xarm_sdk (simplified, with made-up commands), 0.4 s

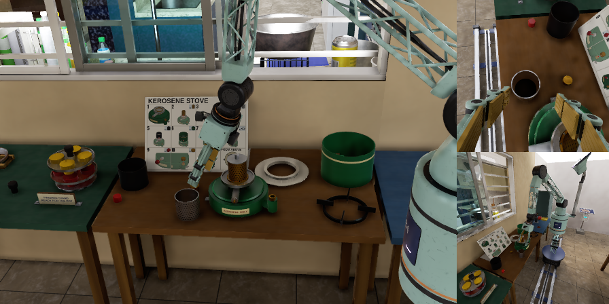R 732 -340 173, 39 -13 -91, -29 -96 1, 94. Base. Camera 439 1021 1041, 13 -86 -50, -99 -12 -5
arm.set_servo_cartesian([731.7, -340.3, 173.3, 179.3, -24.5, -16.8])
arm.set_gripper_position(452)
base.move(0.0, 0.0, 0.0)

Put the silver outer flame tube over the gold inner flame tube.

arm.set_servo_cartesian([747.4, -326.4, 142.4, 180.0, -24.5, -13.9])
arm.set_gripper_position(588)
base.move(0.2, 0.0, 0.0)
